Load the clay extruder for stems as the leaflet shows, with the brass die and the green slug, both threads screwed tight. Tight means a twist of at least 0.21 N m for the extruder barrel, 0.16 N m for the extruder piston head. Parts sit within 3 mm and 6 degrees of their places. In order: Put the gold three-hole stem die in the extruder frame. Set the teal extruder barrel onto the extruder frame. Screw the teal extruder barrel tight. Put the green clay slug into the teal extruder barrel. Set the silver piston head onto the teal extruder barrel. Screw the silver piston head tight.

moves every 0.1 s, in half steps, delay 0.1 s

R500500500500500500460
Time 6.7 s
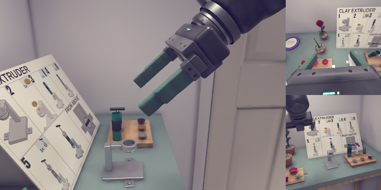C518 R498528332426568495491497600110e587420288

R500508516500506500460
R501520540498518498460
R500530563497528496500
R498534572497534496460
R500536575498536498470
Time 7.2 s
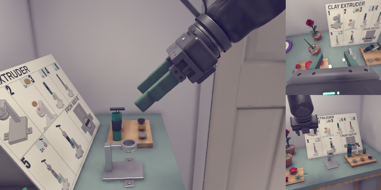C518 R498533342428569505506499600060e582421292

R500534575498536498500
R500534573500536498500
R501534571502538498500
R501532569502538500500
R501530569502536502500
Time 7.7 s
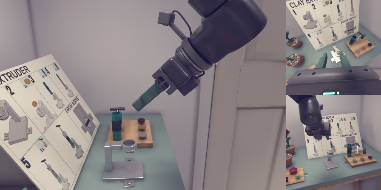C518 R498543362435570529540500592040e572424302

R503532569504536503500
R503532569504538503500
R503532569506538503500
R503532569506536503500
R503532569507536505500
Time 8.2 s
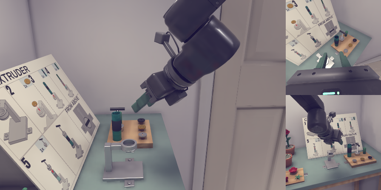C518 R499552382448568552569498572040e561430313

R503532571509536505500
R500532573511534508500
R502536575511534508500
R502538575511534508500
R504540577511532508500
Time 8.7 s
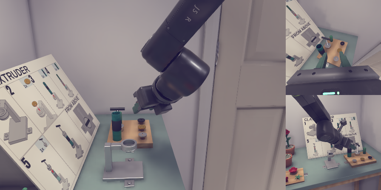C518 R499562403465560572589498545040e547441326

R501538565509524507500
R500536544507516505500
R499524522504510501500
R499508506502504500500
hold
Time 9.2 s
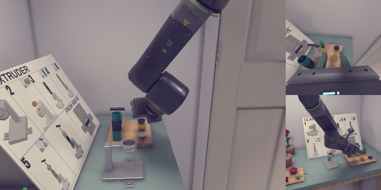C518 R499572416476554580596500529040e538454336

hold
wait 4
R502496498
hold
hold
R500502500
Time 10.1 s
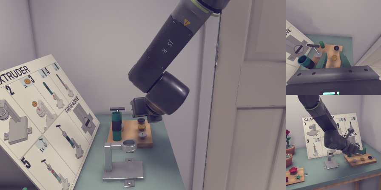C518 R500571416475554581596500529040e538454336

R499518510500502500500
R497536520500506500500
R495544522500508500500
R496542518500506500500
R499534510
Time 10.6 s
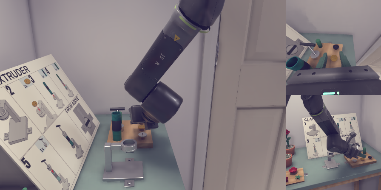C518 R498579420479554581597500525040e534460340

R502524502500502500481
R500512498
R500502500
hold
hold
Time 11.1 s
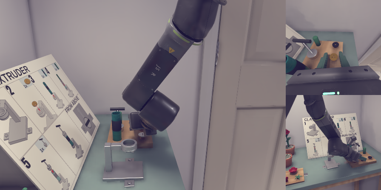C518 R498584421480554582597500524027e531465343

hold
hold
R500498498500500500493
R500498498500500500504
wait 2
R500480498502498500500
R501458494502496500500
R499444476500494500500
R494440453500492500500
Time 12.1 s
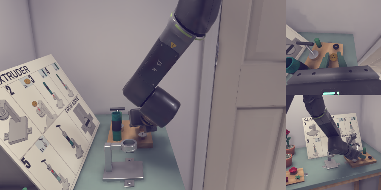C518 R498580421479554582597500525026e533462341

R489446430500488500500
R487458416500486500500
R486470407500486500500
R486476405500484500500
R487480403500484500500
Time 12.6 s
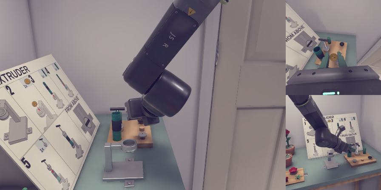C518 R495567402470554579593500536026e537449327

R487484403500486500500
R488488410500488500500
R488492420500490500500
R492502442500494500500
R497510465500496500500
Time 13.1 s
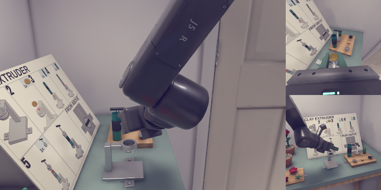C518 R491563376460554574588500548026e536442312

R500508484
hold
hold
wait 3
R502500500
hold
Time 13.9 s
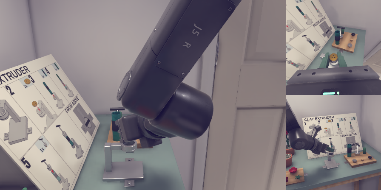C518 R490565372459554573587500549026e534443310

hold
hold
R502508498502500502500
R502518498503500504500
R500518498
R500512498504500503500
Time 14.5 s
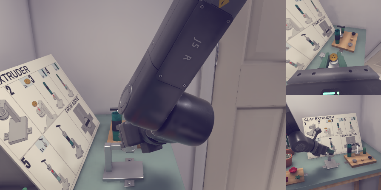C518 R490568372458552574587500549026e531445311

R502506498
hold
hold
R502498500500500500511
hold
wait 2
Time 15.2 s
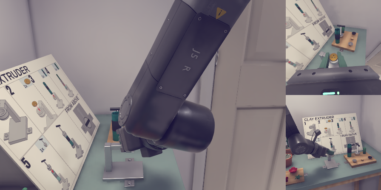C518 R490569372458551575587500549026e529447311

hold
hold
hold
hold
R494480511497482490507
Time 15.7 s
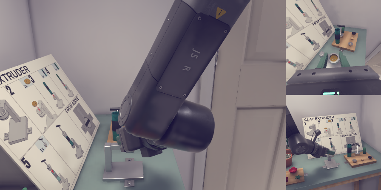C518 R490569372458551575587500549037e529447311

R487464524495464479500
R485466534494450469500
R483482536497442463500
R483490536499438462500
R484492532501438462500
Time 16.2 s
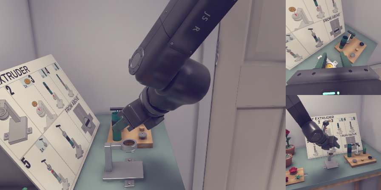C518 R486563380446566552558483580044e542440316

R488492529503438462500
R488494527505436462500
R490496527505436464500
R493496525505436464500
R495494526505436464500
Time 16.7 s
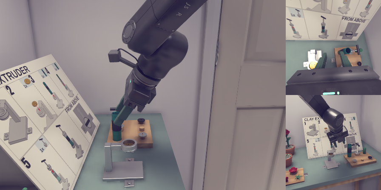C518 R483562388451584523493470595044e546441324

R494496527505438462500
R494496531505438462500
R494498533503438462500
R495498536503438462500
R495498540503442462500
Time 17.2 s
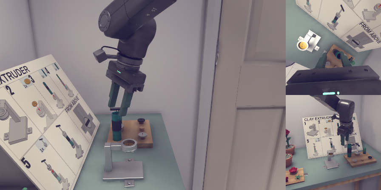C518 R481561398477597503431481570044e540450332

R495504536501454466500
R496512528499466474500
R498510514500482486500
hold
hold
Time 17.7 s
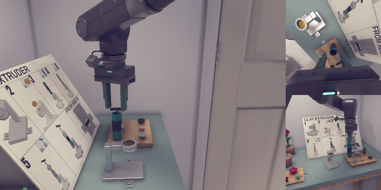C518 R479563405500600499410500543044e530463339

hold
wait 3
R501500496
hold
R500498498
hold
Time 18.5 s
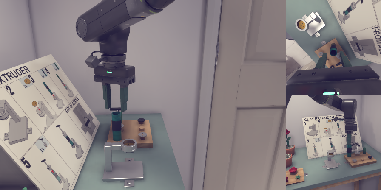C518 R479563405500600500410500543044e530463339

hold
R502520498
R500542500
R500546500
R500538498502500500460
R502528498502500500460
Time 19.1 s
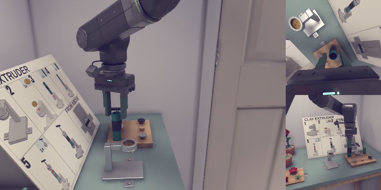C518 R479570405500600499410500543044e528466340

R500520498500500500460
hold
hold
R502498498500500502473
hold
